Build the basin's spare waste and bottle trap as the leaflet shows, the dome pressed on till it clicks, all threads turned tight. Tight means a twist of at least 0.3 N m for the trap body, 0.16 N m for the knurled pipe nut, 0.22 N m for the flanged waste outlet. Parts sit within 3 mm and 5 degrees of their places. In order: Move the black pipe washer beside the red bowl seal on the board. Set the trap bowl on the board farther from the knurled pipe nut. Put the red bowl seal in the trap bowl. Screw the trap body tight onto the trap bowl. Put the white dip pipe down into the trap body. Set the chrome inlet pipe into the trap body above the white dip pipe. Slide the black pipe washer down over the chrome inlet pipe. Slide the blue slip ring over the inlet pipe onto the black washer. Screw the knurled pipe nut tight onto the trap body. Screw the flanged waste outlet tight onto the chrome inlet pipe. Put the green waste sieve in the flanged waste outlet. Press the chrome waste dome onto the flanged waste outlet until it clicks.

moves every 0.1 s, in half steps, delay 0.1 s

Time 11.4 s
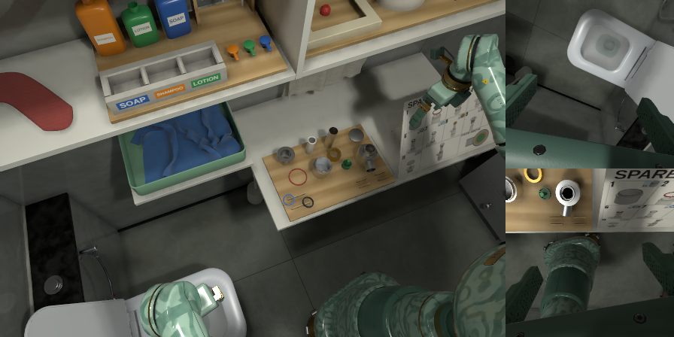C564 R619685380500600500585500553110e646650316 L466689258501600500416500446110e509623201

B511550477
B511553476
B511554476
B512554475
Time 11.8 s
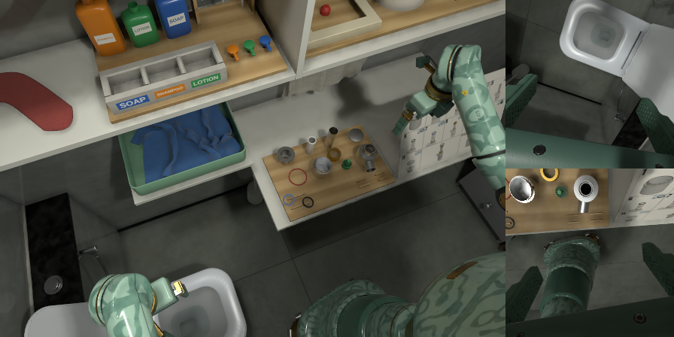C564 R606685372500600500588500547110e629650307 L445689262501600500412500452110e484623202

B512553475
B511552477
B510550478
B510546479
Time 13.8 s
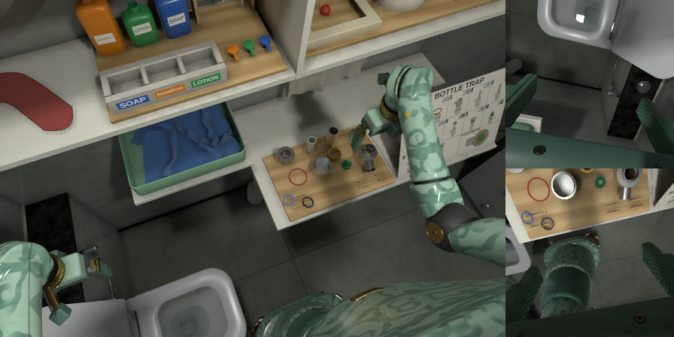C564 R581685361500600500594500534110e595650293 L406689274501600500406500465110e436623209

R530488519508496485500
R560474540515494471500
R592454561523490454500
R623426578530488437500
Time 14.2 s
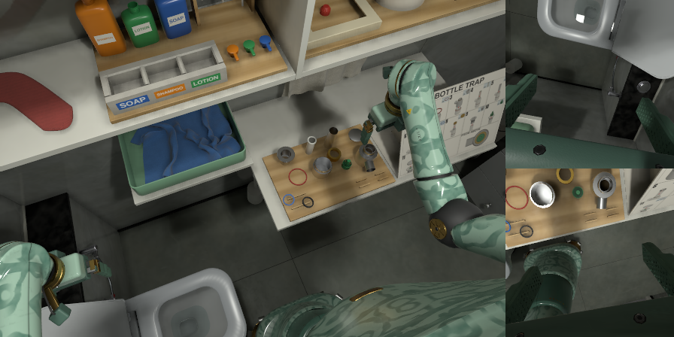C564 R593680369520597510590477538110e599649297 L406689274501600500406501465110e436623209

R646388587534486421500e554486542
R658342588537486405500e568478549
R659294580537490389500e575470552
R647246561536496375500e581462552
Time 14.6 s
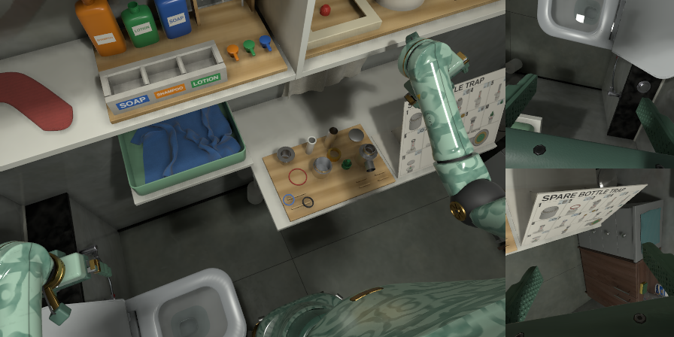C564 R625648387573558536550419531110e612644306 L406689274501600500406500465110e436623209

R614210527533506365500e587456551
R567188489530518356500e594446545
R511190449529534350500e601438540
R452220415529548350500e606430530
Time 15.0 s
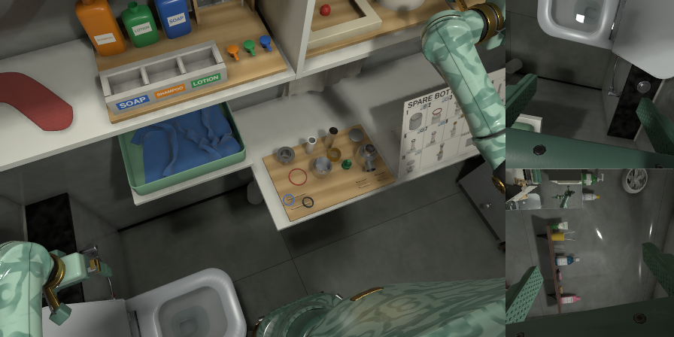C564 R641585386588460527456411513110e631633316 L406689274501600500406500465110e436623209

R400276394531560352500e607426519
R362344388534570359500e606422506
R345422396539578365500e601424496
R349494417546580376500e596422485
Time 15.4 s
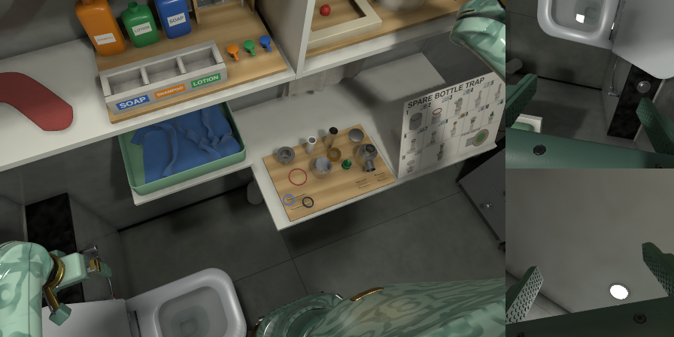C564 R614550365511402484409483538110e652617318 L406689274501600500406501465110e437623209

R371554441549576386500e589422479
R405598467550572396500e581428470
R441624488551564407500e572436463
R476632504548554416500e562444460
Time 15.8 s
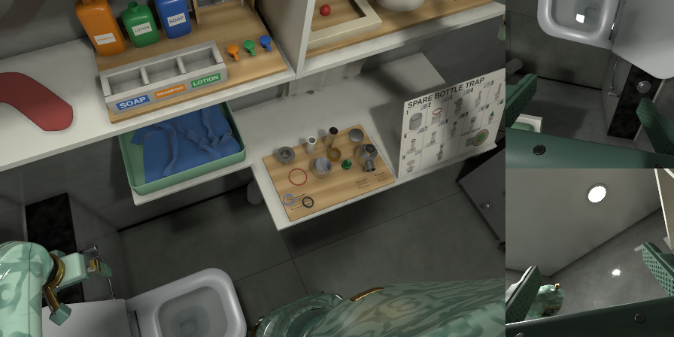C564 R593567357431434469445520581110e669603312 L406689274501600500406500465110e436623209

R503626512543544428500e552452461
R521608514536534441500e542462464
R529586515529526453500e531470471
R525564511519518466500e522478476
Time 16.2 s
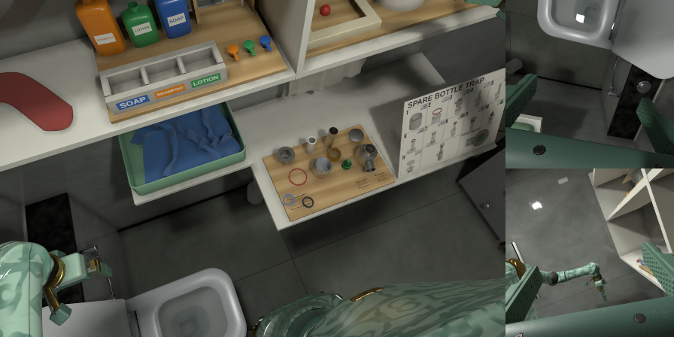C564 R596590359404479481477514596110e678595305 L406689274501600500406500465110e436623209

R518538506512510481500
hold
R502502500500500496500
hold
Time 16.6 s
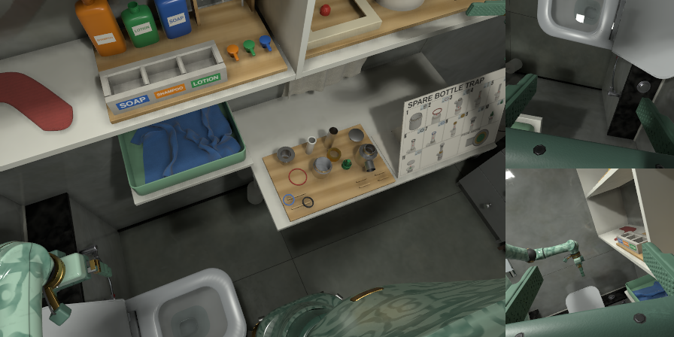C564 R598595360402488484483510598110e680593303 L406689274501600500406500465110e436623209

hold
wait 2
R498500500 L500500500
R498506500 L500504500
R500512500e500516500 L500512500e496506500
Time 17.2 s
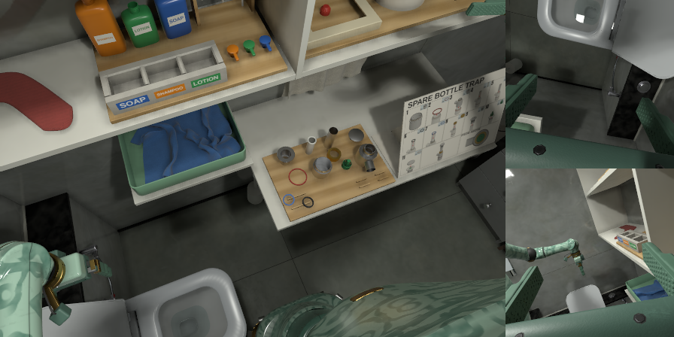C564 R598595360402489484483511598110e680593303 L406689274501600500406500465110e437623210

R500518498e500526500 L500520498e494512497
R500524498e500532500 L500524498e494520497
R500530500e500534500 L500530500e496526500
R500536500e500542500 L500538500e496532500
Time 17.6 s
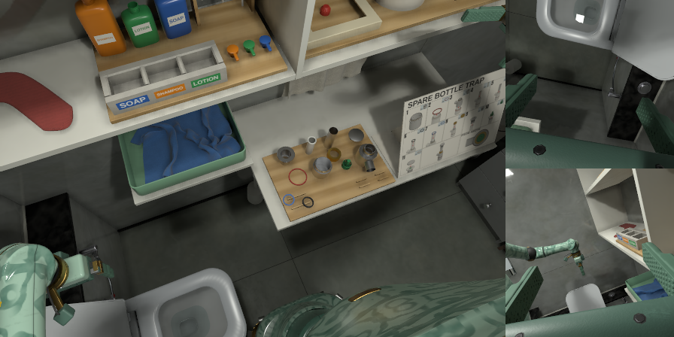C564 R598600360402489484483511598110e680600303 L406694274501600500406500465110e436627209

R500542500e500546500 L500542500e496536500
R500550500e500548500 L500548500e498540500
R502554500e500550500 L500552500e500544502
R502550500e500548500 L500548498e500542500
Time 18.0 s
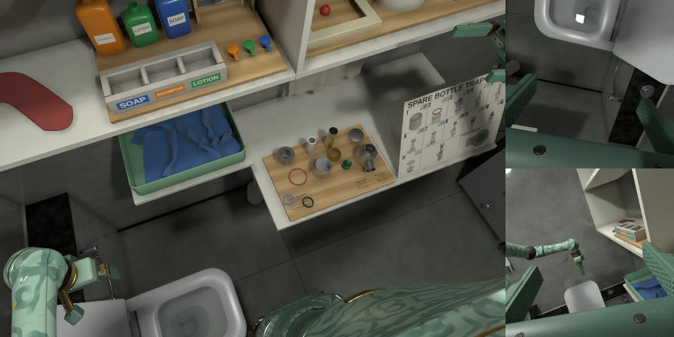C564 R598610360402489484483511598110e680610303 L406704274501600500406500465110e435636210

R500542498e500544500 L500542498e498538500
R500538498e500540500 L500540500e498536500
R500538498e500540500 L500538500e496536500
R500542500e500542500 L500542500e496538500
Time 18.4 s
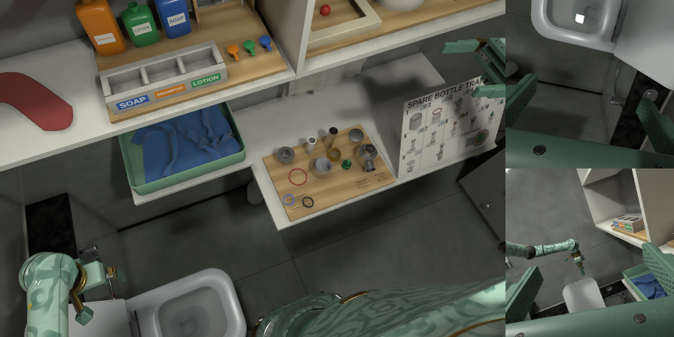C564 R598620360402489484483511598110e680619303 L406714274501600500406500465110e435644209

R500544500e500544502 L500544500e498540500
R500540500e500544500 L500540500e498538500
R500538500e500540500 L500538498e496536500
R500542500e500542502 L500540498e498538500
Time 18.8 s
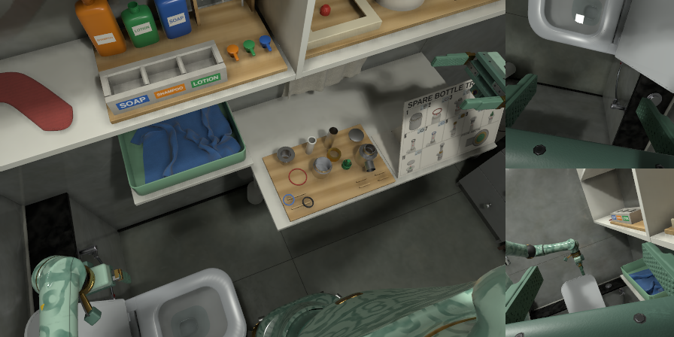C564 R598629360402489484483511598110e680628303 L406722274501600500406500465110e434652209

R500538500e500540500 L500538500e496536500
R500540500e502540500 L500540500e496536502
R500540500e502540500 L500540500e496536500
R500540498e502542500 L502542498e496538500
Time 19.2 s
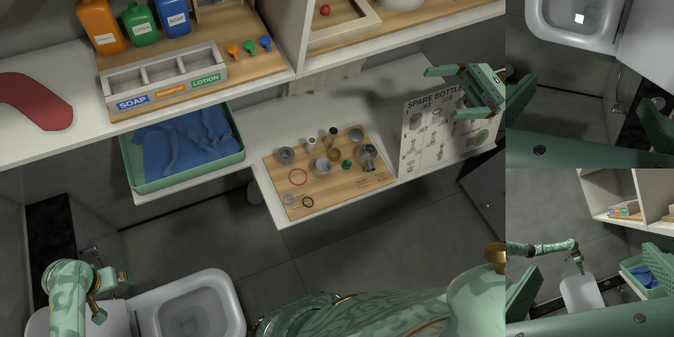C564 R598638361402489484483511598110e680637303 L406731274501600500406500465110e433660209

R500540498e502542500 L502540500e496538500
R500544500e502542502 L500544500e496540502
R502546500e502544502 L500546500e496540502
R502544500e502544500 L500544500e496538502
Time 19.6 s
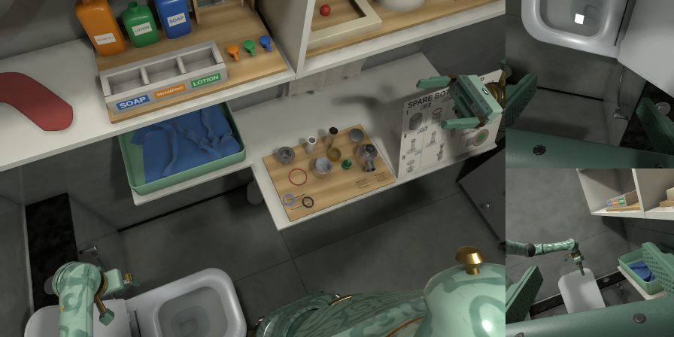C564 R598647361402489484483511598110e680646303 L406741274501600499406500465110e433669209

R500540500e502540500 L500540498e496536500
R500538498e502538502 L500538498e496536500
R500538498e502538502 L500538500e496536502
R500540500e502538502 L500540500e496534502
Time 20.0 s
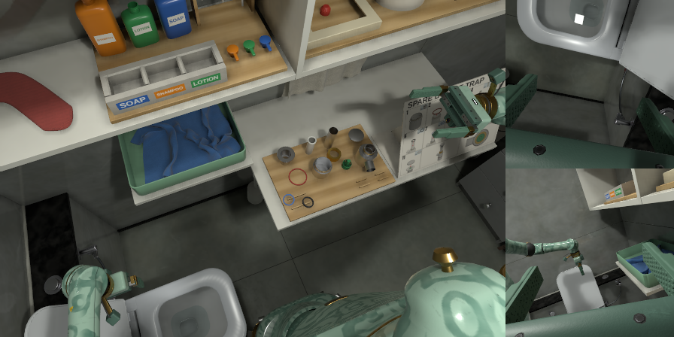C564 R598656361402489484483511598110e681654304 L406749274501600500406500465110e432676209

R500540500e502536502 L500540500e494532501
R500540500e502538502 L500542498e494534501
R500542500e502538502 L500542498e496536502
R500542500e502536502 L500540498e496534502
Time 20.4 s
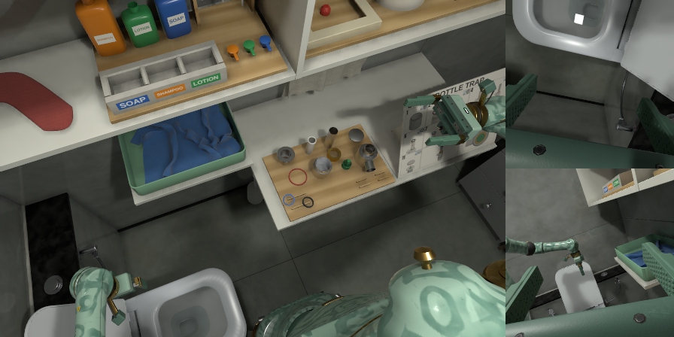C564 R598665361402489484483511598110e681663304 L406758274501600499406500465110e431683209

R500538500e502534502 L500536500e494530501
R500538498e502534502 L500538500e494532503
R500538498e502534502 L500540500e494532503
R500538500e502534502 L500538500e494532503
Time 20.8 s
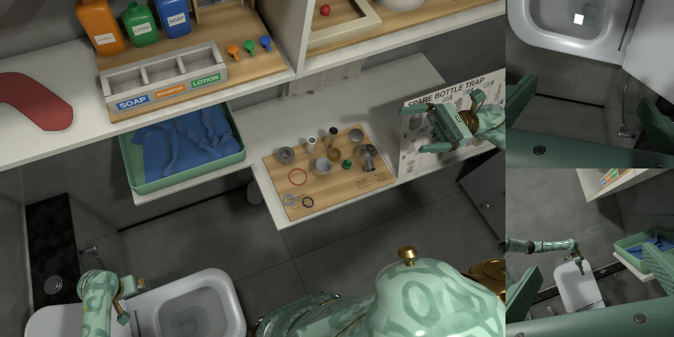C564 R598673361402489484483511598110e681670304 L406767274501600499406500465110e430690209

R500538500e502534502 L500536500e494530501
R502538500e502532502 L500538500e494528503
R502536498e502530502 L502536498e494526503
R500532498e502526502 L502534498e494524501
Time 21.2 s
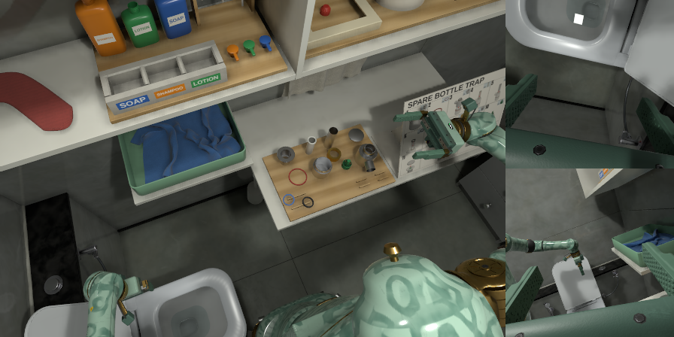C564 R598681361402489484483511598110e682676305 L406775274501600499406500465110e428696210

R500534498e502526502 L500534498e494526503
R500536500e502528502 L500536500e494526503
R500536500e502528502 L500534500e491524505
R500532498e502524502 L500532500e492520503
